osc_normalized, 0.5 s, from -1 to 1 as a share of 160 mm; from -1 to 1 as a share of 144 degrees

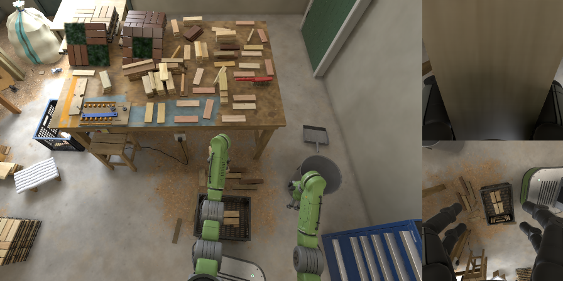R 559 -148 932, 0 0 -100, -100 0 0, 90, tips 18 -53 147, 18 53 147, -18 53 147, -18 -53 147. L 659 263 899, 0 0 -100, -58 81 0, 43, tips 19 29 145, 18 -31 146, -18 -31 146, -18 29 146. Base. Camera 199 216 2091, 44 9 -89, 23 -97 2

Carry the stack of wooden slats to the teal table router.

[0.000, 0.000, 0.000, 0.000, 0.000, 0.000, -0.43, 0.000, 0.000, 0.000, 0.000, 0.000, 0.000, 0.000, 0.000, 0.000, 0.000, 0.000, 0.000, 0.000, 0.000, 0.000, 0.000, 0.000, 0.000, 0.54, 0.000, 0.000, 0.000, 0.000, 0.000, 0.000, 0.000, 0.000, 0.000, 0.000, 0.000, 0.000, -0.046, 0.127, -0.002]
